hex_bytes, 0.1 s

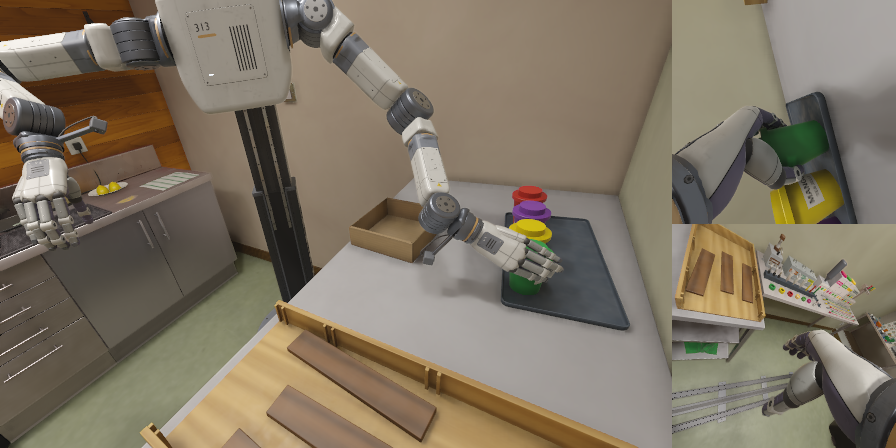R -534 225 514, 0 100 -1, 38 0 -92, 91, tips 15 -6 125, 21 100 126, 4 99 126, -13 100 122, -28 99 105. L 363 443 539, 80 54 26, -29 -3 96, 64, tips 22 -10 123, 21 -90 128, 4 -88 126, -13 -105 122, -28 -102 104. Base. Camera 512, -6 48 88, 99 13 0

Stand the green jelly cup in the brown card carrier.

8008008008008008000FA80080080080080080080080080080080080080080080073B82C7748008008007E0800800800800800800800800800800800800800800800800800800
